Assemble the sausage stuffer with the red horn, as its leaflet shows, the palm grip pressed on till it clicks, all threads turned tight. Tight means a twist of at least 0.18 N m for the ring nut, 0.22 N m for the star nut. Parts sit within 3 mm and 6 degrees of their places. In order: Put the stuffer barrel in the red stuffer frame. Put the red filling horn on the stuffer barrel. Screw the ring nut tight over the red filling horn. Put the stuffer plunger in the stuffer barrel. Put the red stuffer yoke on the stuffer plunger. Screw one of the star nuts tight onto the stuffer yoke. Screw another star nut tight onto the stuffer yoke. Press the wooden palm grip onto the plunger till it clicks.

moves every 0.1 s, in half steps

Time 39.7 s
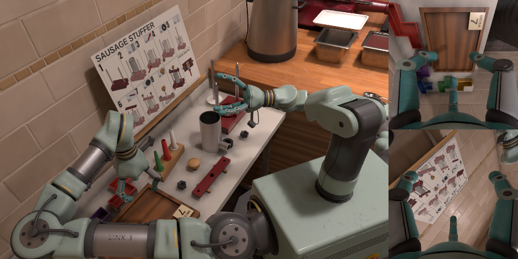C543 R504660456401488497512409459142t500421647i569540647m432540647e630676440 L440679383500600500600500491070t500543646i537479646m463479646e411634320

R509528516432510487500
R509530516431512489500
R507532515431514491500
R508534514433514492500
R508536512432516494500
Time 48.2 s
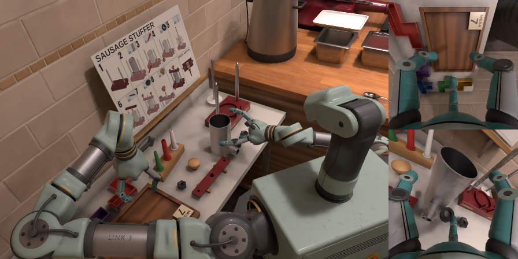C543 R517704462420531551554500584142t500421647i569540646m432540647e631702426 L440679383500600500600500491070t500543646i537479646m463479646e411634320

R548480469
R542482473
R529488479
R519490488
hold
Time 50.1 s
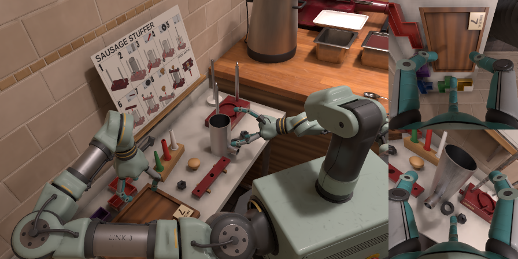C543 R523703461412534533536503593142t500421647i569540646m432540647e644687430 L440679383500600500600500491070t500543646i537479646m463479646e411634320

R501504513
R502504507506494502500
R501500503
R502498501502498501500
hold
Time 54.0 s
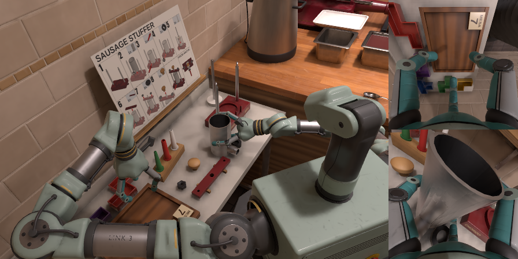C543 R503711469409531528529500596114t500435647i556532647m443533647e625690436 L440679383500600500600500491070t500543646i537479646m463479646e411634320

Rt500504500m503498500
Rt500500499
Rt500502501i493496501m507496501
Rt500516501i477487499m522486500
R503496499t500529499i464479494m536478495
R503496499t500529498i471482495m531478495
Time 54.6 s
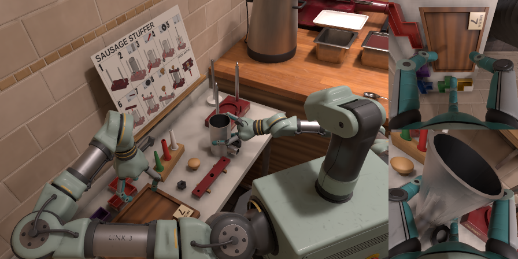C543 R503711469409531528529500596092t500437647i538526646m456531647e625690436 L440679383500600500600500491070t500543646i537479646m463479646e411634320

Rt500520500i494490500m513482499
Rt500512501i511493502m491486501
Rt500508501i517495502m486489501
Rt500505501i517497501m484493500
Rt500504500i513499499m485496499
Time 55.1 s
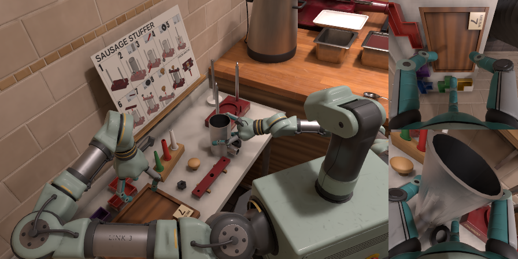C543 R503711470409531528529500596097t500434647i544527648m457530648e625690436 L440679383500600500600500491070t500543646i537479646m463479646e411634320

Rt500503501i509501499m488498499
Rt500502501i506501499m492499499
Ri504502500
Rt500501500m496500499
Ri502501500m497499500
R503496497t500506501i498497500m502496501
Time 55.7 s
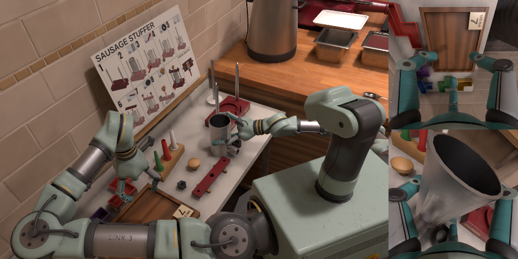C543 R503711469409531528529500596111t500434647i553530647m444532647e625690436 L440679383500600500600500491070t500543646i537479646m463479646e411634320

R508486497t500511501i490492500m510491501
R517474494t500519501i480486499m521485500
R534470489t500524499i475483497m528481497
R551472483t500519500i487488499m518485499
R563478479t500513500i503493500m502490499
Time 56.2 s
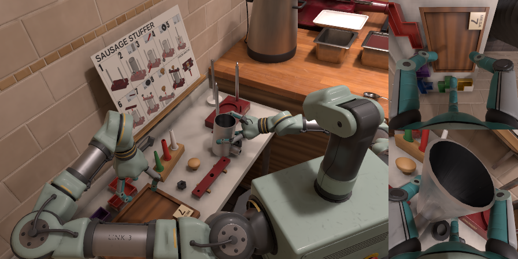C543 R509708468409531528530499596089t500435647i536526646m460528648e630689435 L440680383500600500600500491070t500543646i537479646m463479646e411634320

R569480477t500509501i513495501m489493500
R566474478t500507501i514498501m488496500
R562480478t500504501i513500500m491497500e555472489
R551486483t500503500i508502499m495499499
R539494487t500501500i505503499m498500499
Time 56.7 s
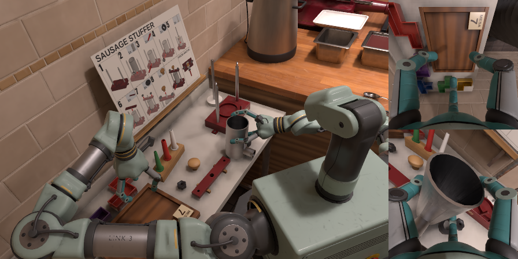C543 R521705464409531528529499596108t500434647i551528647m446530647e643685432 L440679383500600500600500491070t500543646i537479646m463479646e411634320

R527496491t500501500m498501500
R519498496t500501500i500501500m500502500
hold
Rt500504501i494497501m505498501
Rt500510501i488494501m511494501
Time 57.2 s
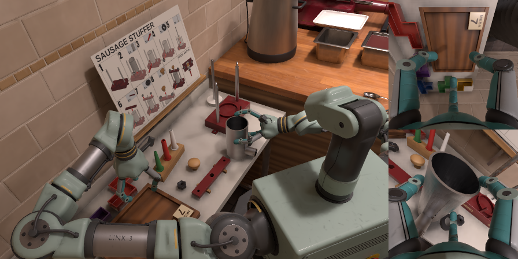C543 R523704463409531528529500596108t500433647i551529647m448530647e646684431 L440679383500600500600500491070t500543646i537479646m463479646e411634320

Rt500517501i480489499m519489500
Rt500519501i482488499m518490499
Rt500519500i487487498m512492498
R503502499t500510500i495494499m503496499
Rt500501500i502500500m496500500
Rt500499500i503501500m494501501
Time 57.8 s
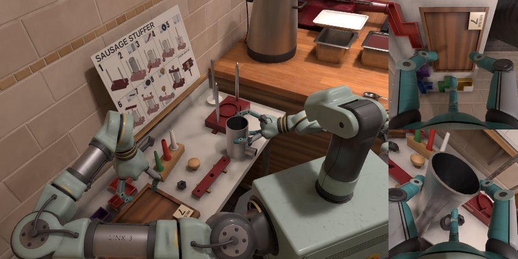C543 R523704463409531528529500596096t500434646i544529647m459527647e646684431 L440679383500600500600500491070t500543646i537479646m463479646e411634320

Rt500497500i504501500m493501501
Rt500497500i504501500m494502500
Rt500493500i510505500m490505500
Rt500486500i518508500m482510500
Rt500487500i518508499m481510499
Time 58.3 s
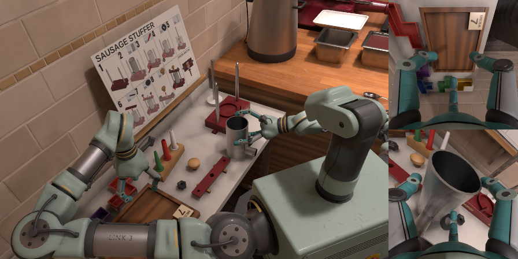C543 R524705463409531528529500596121t500425647i556535648m445533648e646684431 L440679383500600500600500491070t500543646i537479646m463479646e411634320

Rt500494500
Rt500501500i506502499
Rt500503500
Rt500502500
R510496495t500501500
R525490490
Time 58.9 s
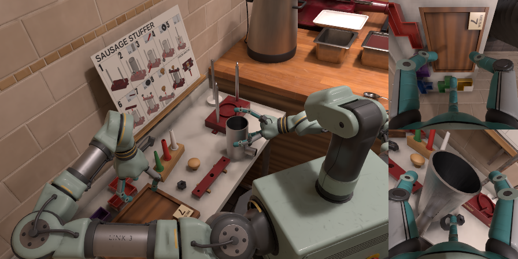C543 R524705463409531528529500596142t500421647i569540647m432539647e646684431 L440679383500600500600500491070t500543646i537479646m463479646e411634320

R542484486
R553480484
R556480483
R549482484
R535486487
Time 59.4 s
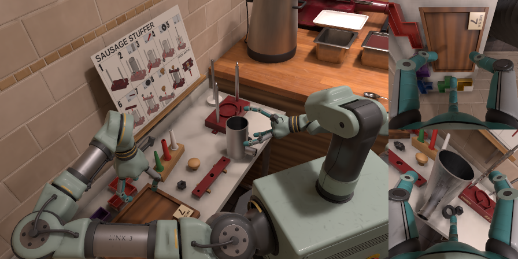C543 R534702460409531528530500596142t500421647i569540647m432539647e655680427 L440679383500600500600500491070t500543646i537479646m463479646e411634320

R520490493
R510494495
hold
hold
hold
R500484496498502489500t500508500i493496500m505496500
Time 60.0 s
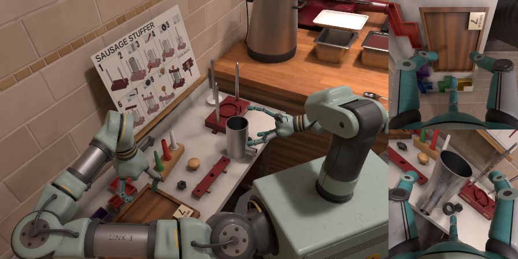C543 R536701459409531528529500596142t500421647i569540647m432539647e658678425 L440679383500600500600500491070t500543646i537479646m463479646e411634320

R497468492496504477500t500512500i489494500m509494500
R490454488493504461500t500511500i490494500m509495500
R484450485490504452500t500508500i491494500m509495500
R480452486490502443500t500505500i496498500m503499500
R476454489488500440500t500504500i496498500m503498500e410372569
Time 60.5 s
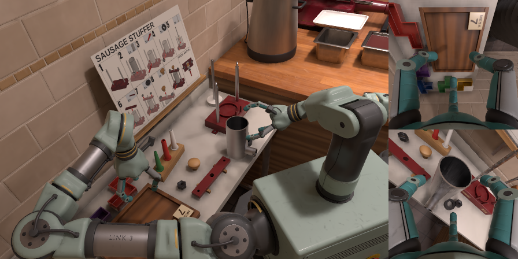C543 R534694458421555528531497595112t500436647i555532647m444532647e650664435 L440679383500600500600500491070t500543646i537479646m463479646e411634320

R472460494485496437500t500503500i498499500m503498500e391366563 Le500498504
R469464497484494434500t500500499
R467468498482492433500t500501500
R464472499482490433500t500505500i490494500m508496500
R463474503482488435500t500501500i499500500m501500499
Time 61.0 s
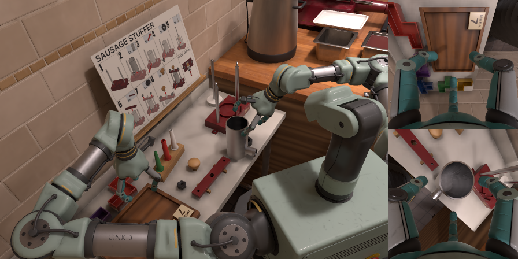C543 R528688457455588517525494597104t500439647i551530647m448530647e625637446 L440679383500600500600500491070t500543646i537479646m463479646e411634320

R461478507481486437500t500507500i491495500m509495500
R463480507483488444500t500498500i505503500m497502500
R467484507484488451500
R476488506488492463500
R486492503493494474500
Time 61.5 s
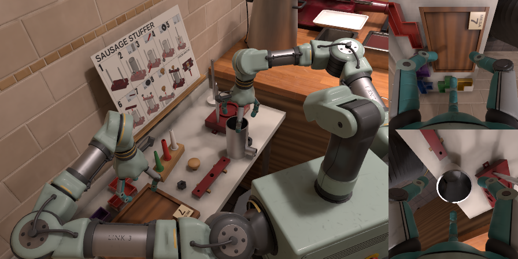C543 R521685459490599503515498599103t500440647i551530647m449530647e595623445 L440680383500600500600500491070t500543646i537479646m463479646e411634320

R493494502496496483500
R497494501
R500496500
hold
R503498499500500500500
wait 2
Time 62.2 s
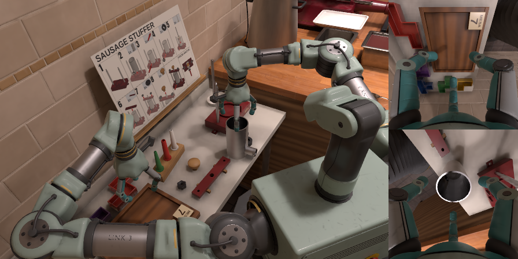C543 R520684459500600500513500599106t500439647i553531647m448530647e589621443 L440679383500600500600500491070t500543646i537479646m463479646e411634320

hold
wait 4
R504516500
R504532500500498500500
R504550500500496500500
R504554500
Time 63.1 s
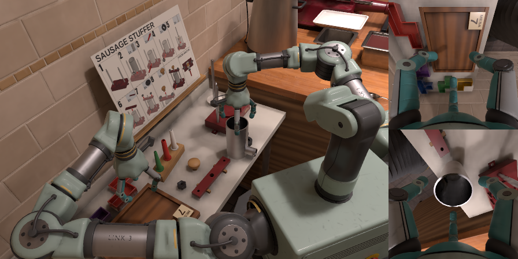C543 R520690460500600500511500599106t500439647i553531647m448530647e589624444 L440679383500600500600500491070t500543646i537479646m463479646e411634320

R503548499500496500500
R503536499
R503522499
R503512499
hold
